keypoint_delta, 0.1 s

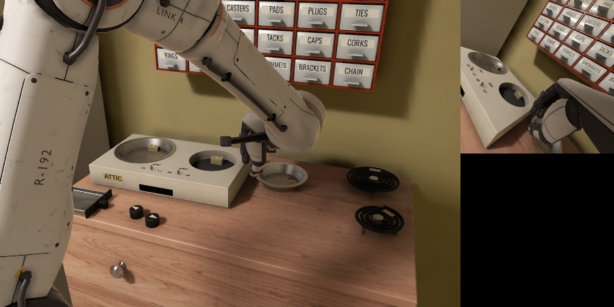R 53 423 832, -6 93 37, -14 -38 92, 20, tips 21 46 177, 33 87 178, 9 87 177, -14 57 94, -30 56 84. Base. Camera 505, 0 43 90, 100 0 0

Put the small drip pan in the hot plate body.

R518515485510497513520488519t500500500r500500500l500500500
